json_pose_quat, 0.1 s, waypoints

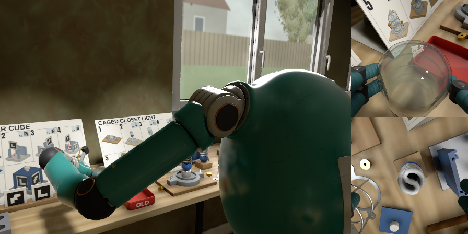R 571 -188 152, -1 1 -100, 95 -30 -1, 123, tips 0 -71 145, 12 70 147, -12 69 146. L 484 386 93, 42 -70 -57, -85 -52 0, 74, tips 0 50 145, 12 -41 147, -12 -40 146. Base. Camera -456 650 512, 83 -53 -19, -53 -85 3
{"right": {"position": [0.571, -0.188, 0.152], "rotation": [0.006, -0.806, -0.593, 0.001], "gripper": 0.123, "thumb": [0.000, -0.071, 0.145], "index": [0.012, 0.070, 0.147], "middle": [-0.012, 0.069, 0.146]}, "left": {"position": [0.484, 0.386, 0.093], "rotation": [0.229, 0.773, -0.434, 0.403], "gripper": 0.074, "thumb": [0.000, 0.050, 0.145], "index": [0.012, -0.041, 0.147], "middle": [-0.012, -0.040, 0.146]}, "base": [0.000, 0.000, 0.000]}

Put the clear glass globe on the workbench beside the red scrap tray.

{"right": {"position": [0.572, -0.187, 0.154], "rotation": [0.008, -0.805, -0.593, -0.001], "gripper": 0.124, "middle": [-0.012, 0.070, 0.146]}, "left": {"position": [0.483, 0.387, 0.090], "rotation": [0.228, 0.771, -0.438, 0.401], "gripper": 0.059, "thumb": [0.000, 0.037, 0.145], "index": [0.012, -0.030, 0.145], "middle": [-0.012, -0.029, 0.145]}, "base": [0.000, -0.001, 0.000]}
